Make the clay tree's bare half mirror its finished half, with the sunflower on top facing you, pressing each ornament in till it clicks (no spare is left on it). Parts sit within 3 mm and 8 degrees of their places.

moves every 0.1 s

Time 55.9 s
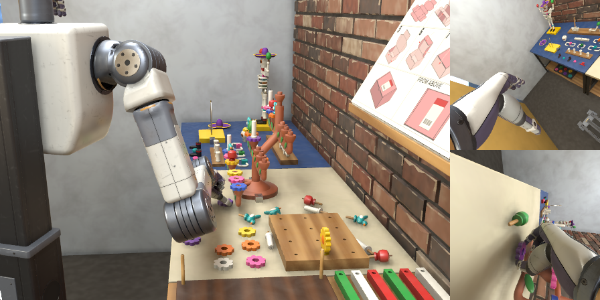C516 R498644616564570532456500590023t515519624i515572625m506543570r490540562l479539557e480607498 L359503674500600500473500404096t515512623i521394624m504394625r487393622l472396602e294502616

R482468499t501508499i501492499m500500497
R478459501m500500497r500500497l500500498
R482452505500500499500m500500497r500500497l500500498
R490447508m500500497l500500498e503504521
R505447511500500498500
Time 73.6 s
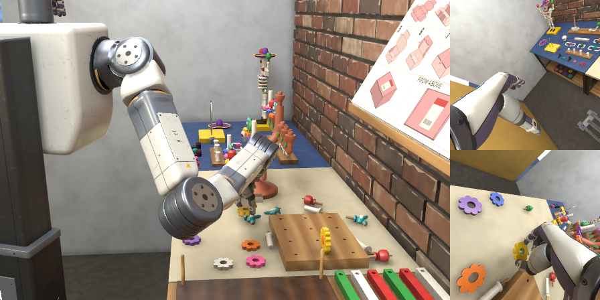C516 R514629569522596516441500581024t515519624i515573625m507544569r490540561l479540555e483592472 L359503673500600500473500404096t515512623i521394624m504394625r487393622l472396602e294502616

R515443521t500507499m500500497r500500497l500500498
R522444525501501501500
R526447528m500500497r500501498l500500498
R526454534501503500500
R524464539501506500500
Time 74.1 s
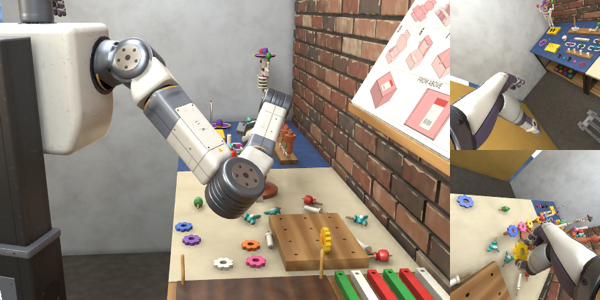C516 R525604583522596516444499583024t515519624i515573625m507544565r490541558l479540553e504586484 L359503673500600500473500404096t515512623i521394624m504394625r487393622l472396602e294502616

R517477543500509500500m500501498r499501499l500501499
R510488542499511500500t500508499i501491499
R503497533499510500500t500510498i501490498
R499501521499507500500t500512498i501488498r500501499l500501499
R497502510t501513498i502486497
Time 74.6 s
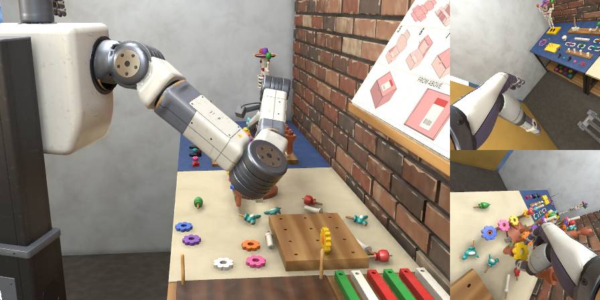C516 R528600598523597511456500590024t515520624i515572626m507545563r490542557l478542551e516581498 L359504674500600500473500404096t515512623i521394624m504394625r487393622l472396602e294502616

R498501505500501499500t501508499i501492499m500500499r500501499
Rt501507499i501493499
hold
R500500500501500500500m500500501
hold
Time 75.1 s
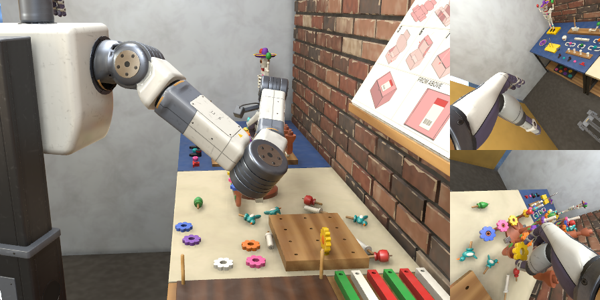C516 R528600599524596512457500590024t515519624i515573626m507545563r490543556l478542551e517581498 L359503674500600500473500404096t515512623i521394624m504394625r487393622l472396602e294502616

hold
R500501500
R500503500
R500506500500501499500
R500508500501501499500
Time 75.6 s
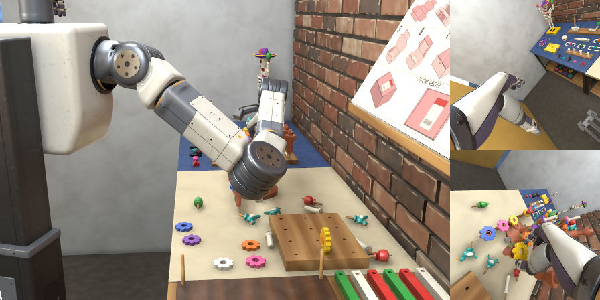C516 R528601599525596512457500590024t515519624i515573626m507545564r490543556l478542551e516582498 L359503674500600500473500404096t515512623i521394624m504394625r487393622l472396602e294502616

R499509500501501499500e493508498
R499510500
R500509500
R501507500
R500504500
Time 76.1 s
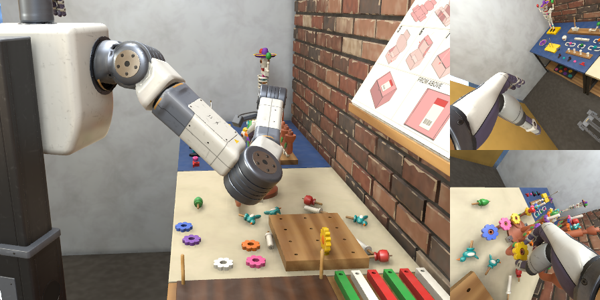C516 R528605599525596512458499591024t515519624i515573626m507545564r490543556l478542551e514584497 L359503674500600500473500404096t515512623i521394624m504394625r487393622l472396602e294502616

hold
Rt501508499i501492498
Rt501507499
hold
Rt500504500i500496500
Rt500501500i500500501
R500498500t500498500i500502500
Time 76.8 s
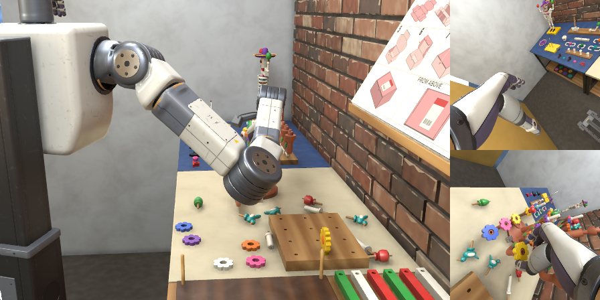C516 R528605599525596512458499591025t515519625i515574626m507545564r490543556l478542551e513585497 L359503673500600500473500404096t515512623i521394624m504394625r487393622l472396602e294502616

R500495500t500496500i500504500
R499489496501500501500t500494500i500506500m500499503r500499502l500499501
R498483490502501503500t500496500i500505500m500499506r500499504l501498505
R495484479503502506500t500498500m500499507l500499503
R492491467505503510500m500500506r500499507l501499505
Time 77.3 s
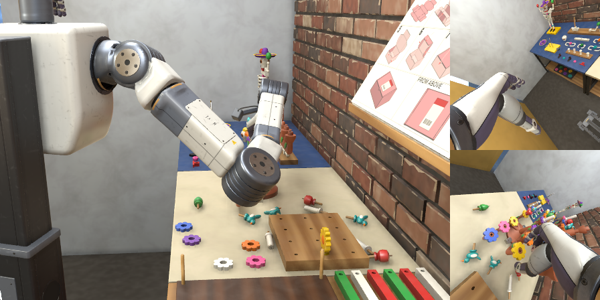C516 R526599594520597515459494591033t514514625i515580626m507543570r490541560l478540555e512584495 L359504674500600500473500404096t515512623i521394624m504394625r487393622l472396602e294502616

R489504458506504514500t501501500m500500505r500499505l500499504
R487517453507505517500r500499505
R485529454505506517500l500499502
R483537456502506516500
R483542459498506515500l501500501
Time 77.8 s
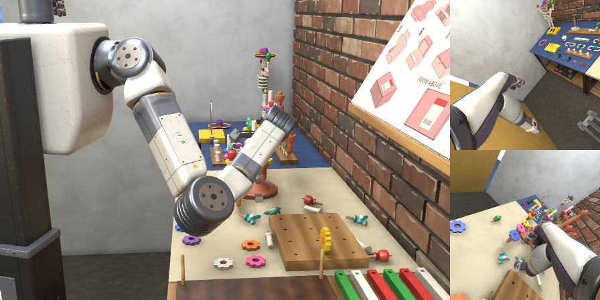C516 R518611572496597523472477593032t515514625i515580626m507544574r490540566l478539559e489593478 L359503673500600500473500404096t515512623i521394624m504394625r487393622l472396602e294502616

R485545460494506514500
R490545461491507513500e469500483
R496545461488507511500
R502541463486508509500
R507537465485507508500
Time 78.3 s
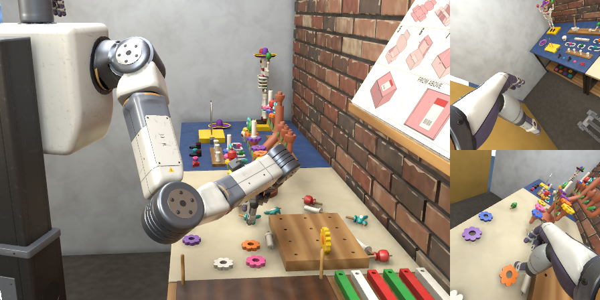C516 R514632553479597508487489599032t515514625i515580626m507544574r490540566l479539559e474593469 L359503673500600500473500404096t515512623i521394624m504394625r487393622l472396602e294502616

R509529472488506506500
R509519481491504503500
R506510490495503501500
R503504495497501501500
R501502498
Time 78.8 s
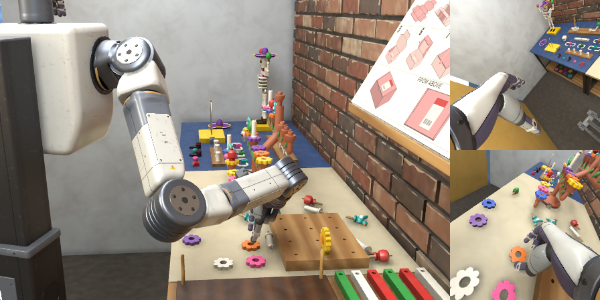C516 R517639545474596498493500600032t515514625i515580626m507544574r490540566l479539559e475591467 L359503674500600500473500404096t515512623i521394624m504394625r487393622l472396602e294502616

hold
hold
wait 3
R500504501
R499508501
R499514501
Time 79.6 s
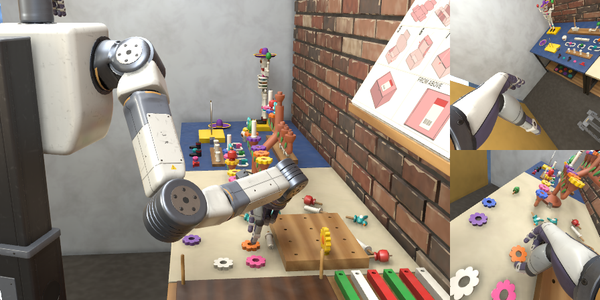C516 R517641545474596498493500600032t515514625i515580626m507544574r490540566l479539559e475591468 L359503673500600500473500404096t515512623i521394624m504394625r487393622l472396602e294502616

R498517500500501499500
R498515500
R498510500
hold
R500502500
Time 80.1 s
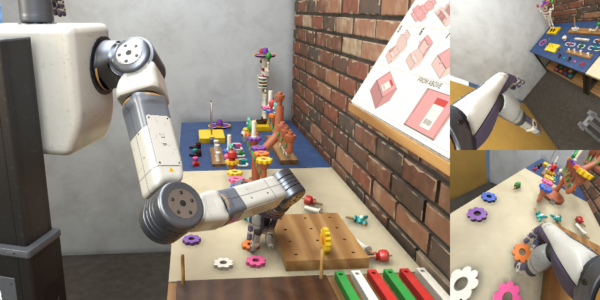C516 R516647546474597498494500600032t515514625i515580626m507544574r490540566l479539559e474593469 L359503673500600500473500404096t515512623i521394624m504394625r487393622l472396602e294502616

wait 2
Rt500505500i500495500
R500502500
hold
Rt499505500i500495500
Ri500494500
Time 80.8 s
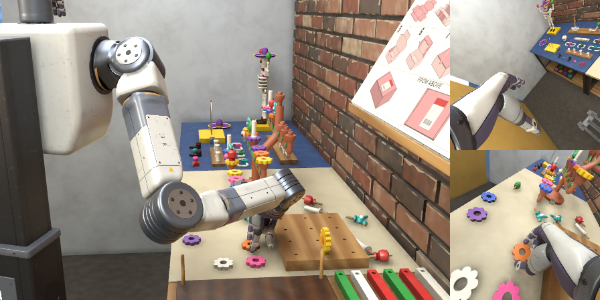C516 R516647546475597498494500600027t516517625i515575626m507544574r490540566l479539559e474593469 L359503673500600500473500404096t515512623i521394624m504394625r487393622l472396602e294502616

hold
Rt499505500i500494500
R500502499t500504499i501495499
R501500499t500511498i501488498m500500498r500500498l500500498
R501496499t501517496i502483495m500500497r500500497
R503485501t501516497i502485497m500500497l501500497
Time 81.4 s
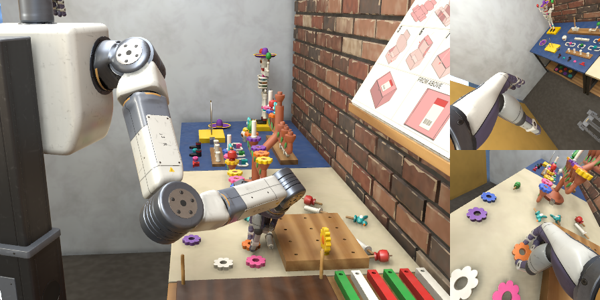C516 R517646546474597498494500600023t515520624i515572625m507544572r490540564l479539558e474593469 L359503674500600500473500404096t515512623i521394624m504394625r487393622l472396602e294503616

R504473503t501509498i501491498m500500497r500500497
R506461509t500508499i500493499m500500497r500500497l501501498
R507452515m500500497l500500498
R507448526m500500497r500500497l500500498
R506449534t501508499m500500497l500500498
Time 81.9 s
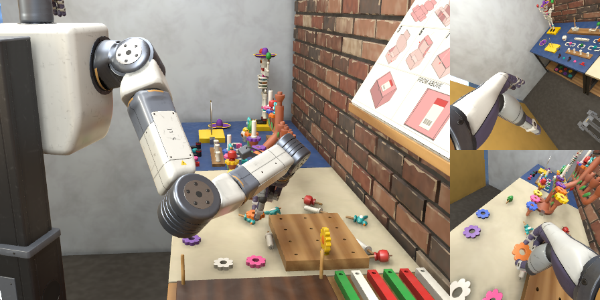C516 R520625553475597498494500600024t515519624i515572626m507544567r490540560l479539554e482589468 L359503673500600500473500404096t515512623i521394624m504394625r487393622l472396602e294502616

R506451542499501501500
R507452547498503500500m500500497r500501498l500501498e546494531
R508454551496506500500e549491537
R508456553495509499500
R510458554495510499500t500508499m500501499r500501499l500501499
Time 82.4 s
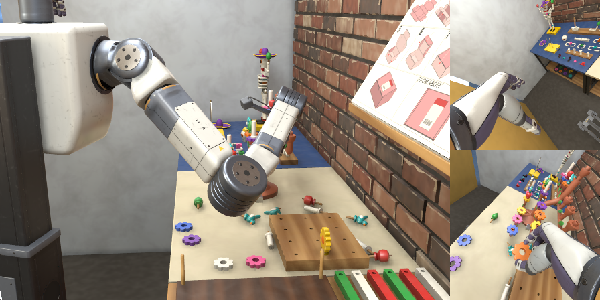C516 R523602577475597494502506600024t516519624i515572626m507544564r490541558l479540552e505585483 L359503674500600500473500404096t515512623i521394624m504394625r487393622l472396602e294502616

R511460555497512499500
R514462555499512499500t500509498i501491498r499501499
R515464555501513499500t500511498i502489498r499501499
R518467554503513499500t500512498i502488498
R520471555505513499500t501514497i502486497r500501499
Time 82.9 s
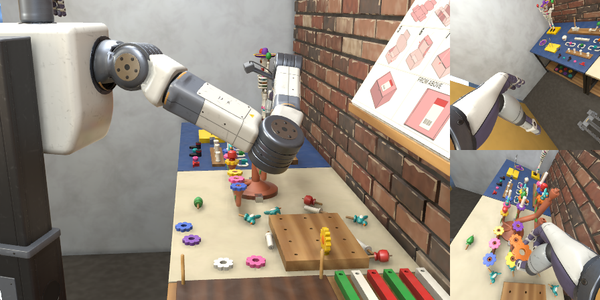C516 R531584603475597499523507597024t515519624i515572625m507545563r490542557l478541551e526570503 L359503674500600500473500404096t515512623i521394624m504394625r487393622l472396602e294502616

R523477555506511500500t501516497i502485496
R525483555506508500500t501518497i502483496e509492547
R525492553504505500500
R523499548503503500500
R517504536t502517496
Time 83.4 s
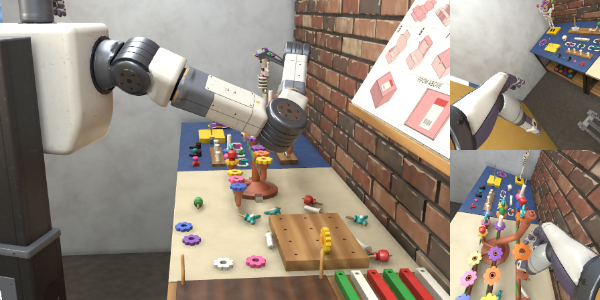C516 R543578628476597508533501594023t515520625i515572625m507545563r490543556l478541551e531564526 L359503674500600500473500404096t515512623i521394624m504394625r487393622l472396602e294502616

R511505523
R505505511
R502503505t501512498i501488498m500501499l500501499
Rt500507499i500493499
Ri501492499
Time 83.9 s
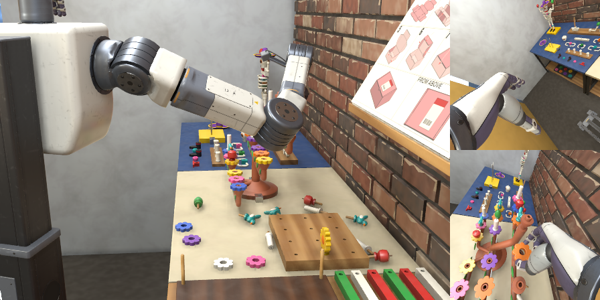C516 R546580633476597508533500594024t515520624i514573626m507546562r490543556l478542551e530566533 L359503673500600500473500404096t515512623i521394624m504394625r487393622l472396602e294502616

Rm500499501l501500501
hold
hold
hold
R499502500500499500500
R499505500
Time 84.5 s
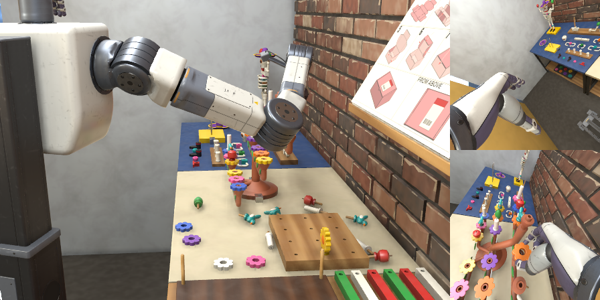C516 R545580633476597508533500595024t515519624i515573626m507544563r490543556l478542551e529566533 L359503673500600500473500404096t515512623i521394624m504394625r487393622l472396602e294502616

R499507500500499500500
R500509500
R500510500
R500510500
R500507500
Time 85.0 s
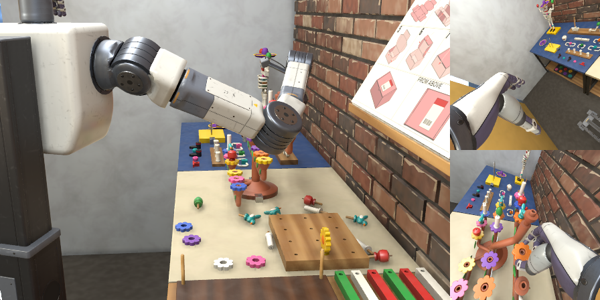C516 R545585633476597508532500595024t515519624i515573626m507544563r490543556l478542551e529567532 L359503674500600500473500404096t515512623i521394624m504394625r487393622l472396602e294502616

R500504500
hold
hold
Rt500504499i500496499
R500500500500499501500t500499500i500499500
R501497500t500498500i500502500
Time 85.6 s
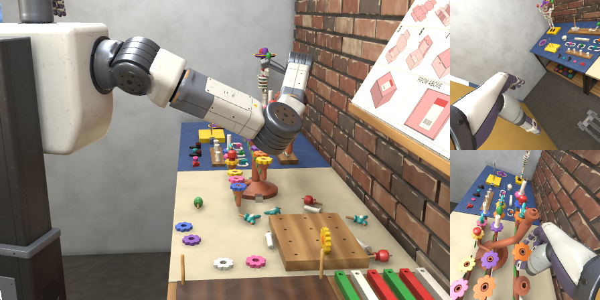C516 R545585633475597508531500595026t515518624i515573626m507544563r490543556l478542551e529568532 L359503673500600500473500404096t515512623i521394624m504394625r487393622l472396602e294502616

R501492499500500500500t500496500i500505500
R498485496t500495500i500508500m500499503r500499502l500499501
R492482492t500496500i500506500m500500506r500498504l501497503
R482487484t500499500i500502500m500500506r500499503l500499503
R471497476500499501500m500500506r500499506l500498505
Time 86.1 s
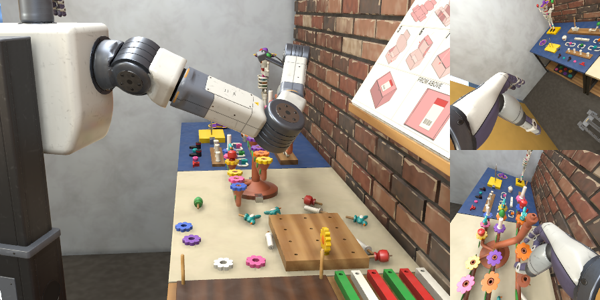C516 R541579628476597508532500595033t515514624i515580626m507544569r490541560l478540554e530566529 L359504674500600500473500404096t515512623i521394624m504394625r487393622l472396602e294502616

R462511469500497503500m499499505l500499504
R458522466500494505500r500499505l501499504
R456530466500489508500m500500502r500500502
R457533468500485511500r500500502l500500502
R457536469500480513500l500500501e482525475
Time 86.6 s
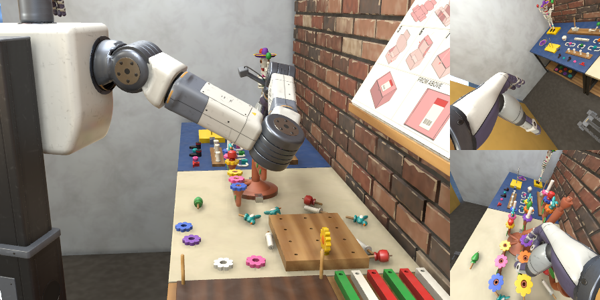C516 R520591613464593504516502599032t515514624i515579626m506543574r490541565l479539559e527570510 L359503673500600500473500404096t515512623i521394624m504394625r487393622l472396602e294502616

R458536470500478512500m500500501e480527481
R458538469501476510500e480525483
R458538470501476508500
R458538470501478506500
R458538470500482504500
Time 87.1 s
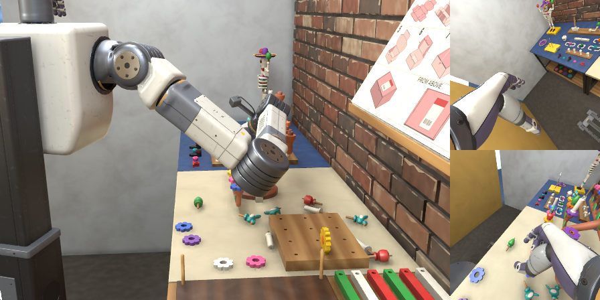C516 R499609598452587489478500598032t515514624i515579626m506543574r490541566l478539559e518581501 L359503673500600500473500404096t515512623i521394624m504394625r487393622l472396602e294502616

R458540469500488502500
R459541468500493501500
R460542468
R463542469
R467541472
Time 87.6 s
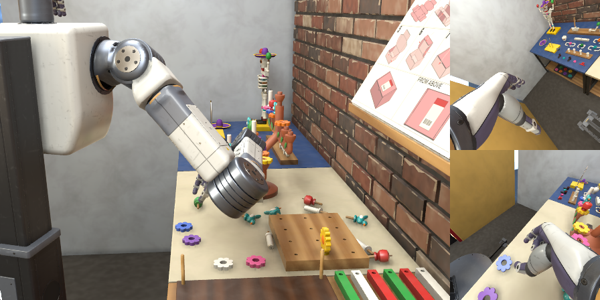C516 R479630582452587485469500595032t515514624i515579626m506543574r490541566l478539559e505587488 L359503673500600500473500404096t515512623i521394624m504394625r487393622l472396602e294502616

R474536476
R483527483
R491518489
R496509495
R499504498
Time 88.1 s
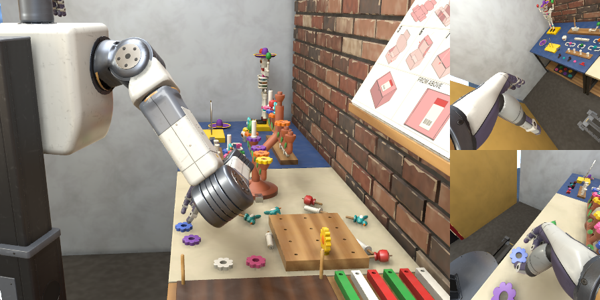C516 R473640576452587485469500595032t515514624i515579626m506543574r490541566l478539559e498589480 L359503673500600500473500404096t515512623i521394624m504394625r487393622l472396602e294502616

hold
R500501500
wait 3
R499504500
R498508499
R497513498
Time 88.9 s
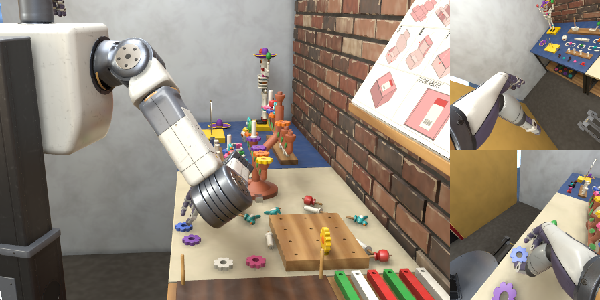C516 R472641576452587485469500595032t515514624i515579626m506543574r490541566l478539559e497590481 L359503674500600500473500404096t515512623i521394624m504394625r487393622l472396602e294502616

R496516498500501500500
R496514499
R498510499
hold
hold
